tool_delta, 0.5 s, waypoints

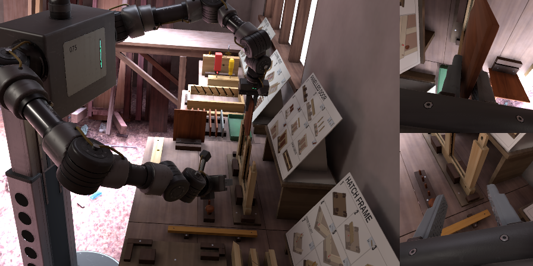R 119 766 1066, 49 46 74, 87 -37 -34, 56. L 248 693 1481, 0 99 17, -100 0 0, 14. Base. Camera 1015, 3 49 87, 100 -7 0

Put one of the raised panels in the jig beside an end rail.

R500500500 L518500602500500500486 B500500500
